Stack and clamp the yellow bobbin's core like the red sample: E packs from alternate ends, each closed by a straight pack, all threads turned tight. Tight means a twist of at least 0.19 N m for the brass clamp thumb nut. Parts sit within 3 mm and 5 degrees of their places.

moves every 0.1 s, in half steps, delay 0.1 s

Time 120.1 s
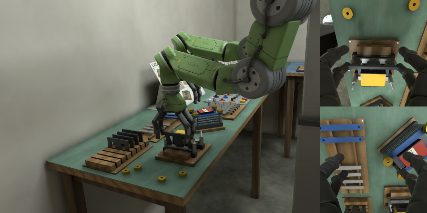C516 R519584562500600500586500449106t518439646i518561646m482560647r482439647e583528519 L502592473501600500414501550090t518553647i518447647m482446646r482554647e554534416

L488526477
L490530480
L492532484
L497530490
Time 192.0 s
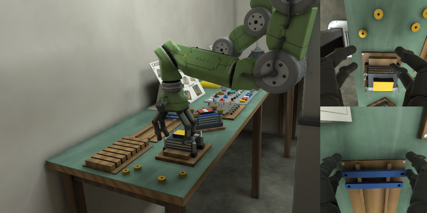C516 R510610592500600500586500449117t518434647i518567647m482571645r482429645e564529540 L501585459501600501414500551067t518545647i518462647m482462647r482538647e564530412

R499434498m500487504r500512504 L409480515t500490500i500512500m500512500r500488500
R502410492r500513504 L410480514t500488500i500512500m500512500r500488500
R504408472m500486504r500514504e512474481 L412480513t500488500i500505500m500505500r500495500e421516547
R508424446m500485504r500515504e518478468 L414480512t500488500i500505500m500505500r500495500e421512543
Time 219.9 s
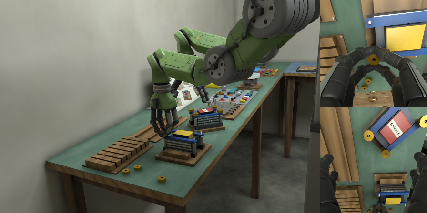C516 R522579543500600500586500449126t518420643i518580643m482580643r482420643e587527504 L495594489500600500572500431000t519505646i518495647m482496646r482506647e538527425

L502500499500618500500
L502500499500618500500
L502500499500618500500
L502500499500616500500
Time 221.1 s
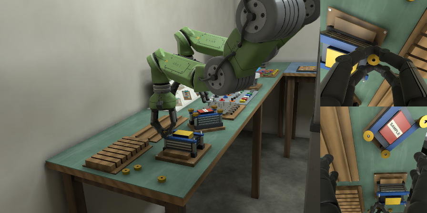C516 R522579543500600500586500449126t518420643i518580643m482580643r482420643e588527504 L495594489500600500404500529000t519505646i518495647m482496646r482506647e538534425

L501500497500618500500
L501500497500618500500
L500500500500608500500t499479487i500531479
L499500498500568500500t499486492i500522487m500520488r500478487
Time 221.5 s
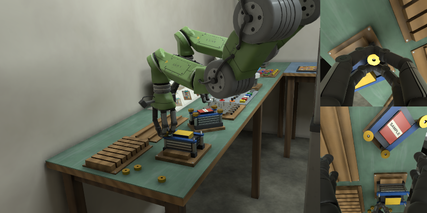C516 R522579543500600500586500449126t518420643i518580643m482580643r482420643e588527504 L495594489500600500463500593000t519505646i518495647m482496646r482506647e538536425

L501498497t500501498i500503496m500502497r500496496
Lt500511500i500490500m500488501r500509500
Lt500511500i500488500m500487501r500511500
Lt500509501
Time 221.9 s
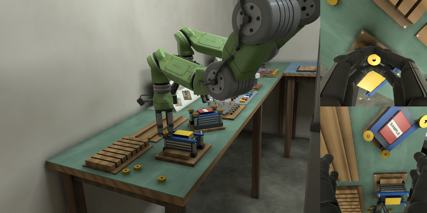C516 R522579543500600500586500449126t518420643i518580643m482580643r482420643e588527504 L495594489500600500492500600000t519508645i518494645m482494645r482508646e538536425

hold
Lr500502500
hold
hold
L502488499
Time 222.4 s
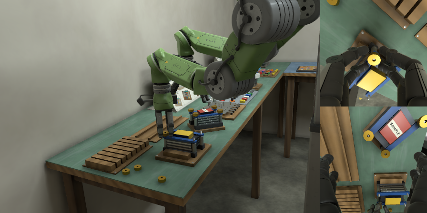C516 R522579543500600500586500449126t518420643i518580643m482580643r482420643e588527504 L495594489500600500492500600018t519517646i518483646m482483646r482517646e538536425

L500480500500492500500
L502480499500452500500
L502486499502408499500
L505492504502386496500
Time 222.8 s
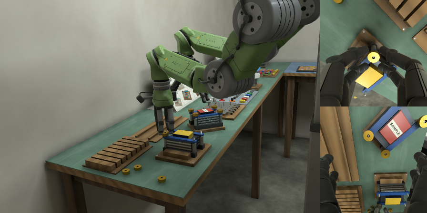C516 R522579543500600500586500449126t518420643i518580643m482580643r482420643e588527504 L495591489500600500476500597018t519517646i518483646m482483646r482517646e538535425

L507496508504382495500
L504498511507382496500
L499498514508384498500
L493496511508384498500
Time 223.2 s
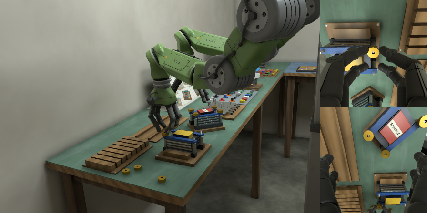C516 R522579543500600500586500449126t518420643i518580643m482580643r482420643e588527504 L496590491502600504410500544018t519517646i518483646m482483646r482517646e538532425

L489496509509382499500
L487498501505382501500
L487498494501384502500
L488500488500384500500
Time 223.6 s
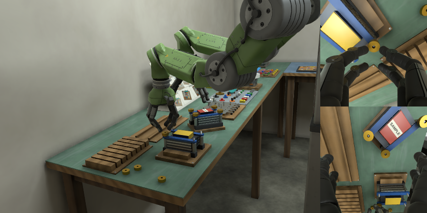C516 R522579543500600500586500449126t518420643i518580643m482580643r482420643e588527504 L493589493496600508409500458018t519517646i518483646m482483646r482517646e539530424

L489500486500382500500
L494500483500382500500
L499498482501384502500
L503498482501384502500e498492504
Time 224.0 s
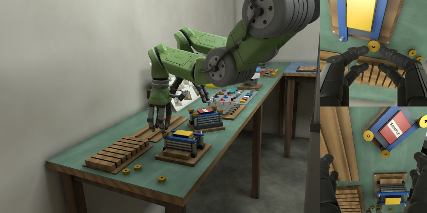C516 R522579543500600500586500449126t518420643i518580643m482580643r482420643e588527504 L491590490491600502476500403018t519517646i518483646m482483646r482517646e538528424

L506500483500382500500e497494507
L509502483500382500500
L511504487500382500500
L514504489500382500500
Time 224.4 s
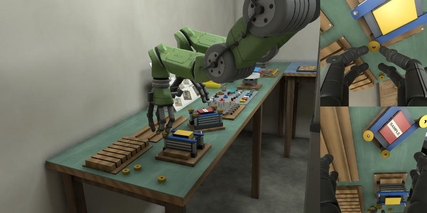C516 R522579543500600500586500449126t518420643i518580643m482580643r482420643e588527504 L491590486492600494560500420018t519517646i518483646m482483646r482517646e538525425

L517500490500384500500
L517498494500384500500
L518500499500382500500
L518502503500382500500
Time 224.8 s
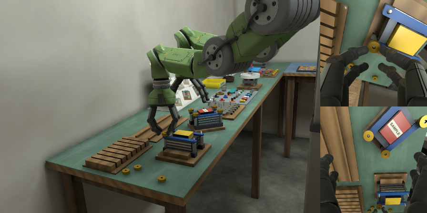C516 R522579543500600500586500449126t518420643i518580643m482580643r482420643e588527504 L495590484500600490600500496018t519517646i518483646m482483646r482517646e537521426

L517502506500384500500t500497500i500502500m500502500r500498500
L515500510500382500500t500495500i500504500m500505500r500496500
L512500509500390500500i500504500r500496500e500492500
L508500505500432500500t500495500i500504500m500505500r500495500
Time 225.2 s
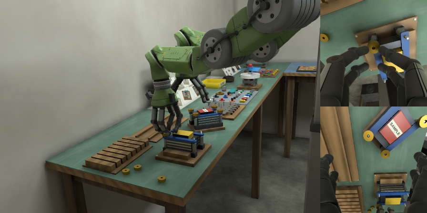C516 R522579543500600500586500449126t518420643i518580643m482580643r482420643e588527504 L499591486507600494566500575014t519515646i518484646m482484647r482516646e536517427

Lt500495500i500504500m500505500r500495500
L502502499500496500500t500495500i500499500m500505500
Lt499500500i500499500m500505500r500495500
Lm500505500r500495500
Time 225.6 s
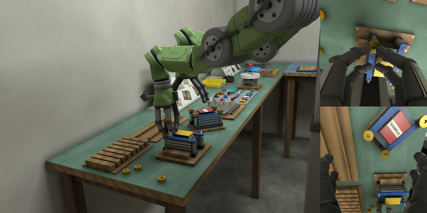C516 R522579543500600500586500449126t518420643i518580643m482580643r482420643e588527504 L499591487509600496540500592009t519511647i518486647m482490647r482510646e537516426

L500502496498510501500t500501500m500504500r500495500
L497502490500550500500t500494498i500508497m500506497r500494497
L493504485500594500500t500484493i500521491m500519489r500481489
L489504486500616500500t500476487i500532482m500530479r500471480
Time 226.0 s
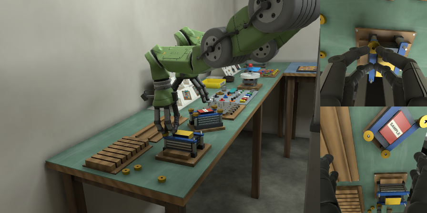C516 R522579543500600500586500449126t518420643i518580643m482580643r482420643e587527504 L499591487508600495554500584008t518510647i518486646m482494647r482507647e537517426

L487504487500620500500t500474485i500535479m500532478r500469479
L485504490498620501500m500531479
L484504496498620501500
Re500498500 L483504499498618501500e503526498
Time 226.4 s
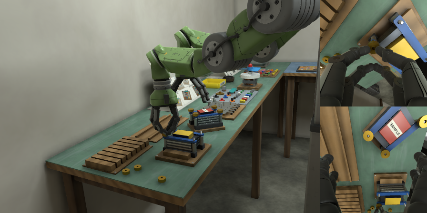C516 R522579543500600500586500449126t518420643i518580643m482580643r482420643e587527504 L496591485501600491599500513008t518510647i518486646m482495645r482505645e537520426

L483504503498618501500
L485504507498620501500
L487504510498620501500
L489504513500620500500
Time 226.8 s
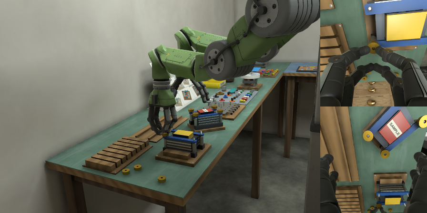C516 R522579543500600500586500449126t518420643i518580643m482580643r482420643e588527504 L492591486494600494573500432008t518510647i518486646m482495645r482505645e538525425

L493504516500620500500
L498504515498618501500
L502504515499618503500
L505504516501620502500
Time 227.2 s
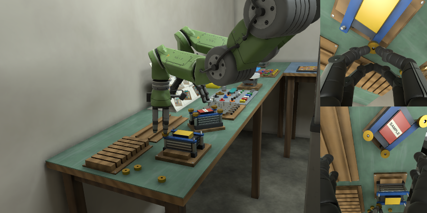C516 R522579543500600500586500449126t518420643i518580643m482580643r482420643e587527504 L491591489491600501493500400008t518510647i518486646m482495645r482505645e538528424

L509504515500620500500
L513504513500620500500
L515504510503620501500
L517504506503618501500
